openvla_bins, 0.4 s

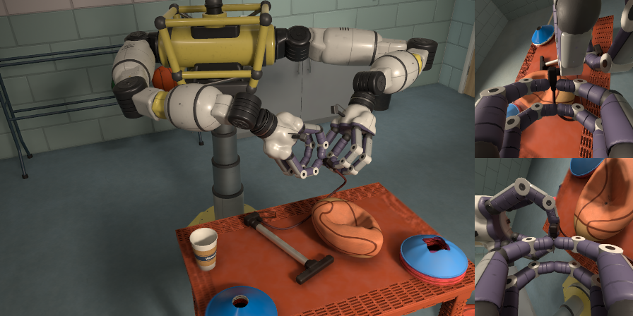R 263 7 1371, 72 42 55, -39 90 -18, 0, tips 29 -13 210, 29 13 211, -29 9 209, -29 -9 209. L 327 47 1348, -38 91 -19, -50 -3 87, 10, tips 30 15 211, 29 -20 211, -29 -1 207, -29 17 208. Camera 1639, -4 -87 -50

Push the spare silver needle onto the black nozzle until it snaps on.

124 128 138 123 137 126 0 128 128 128 128 128 128 128 128 128 128 128 128 128 128 128 128 128 128 0 128 128 128 128 128 128 128 128 128 128 128 128
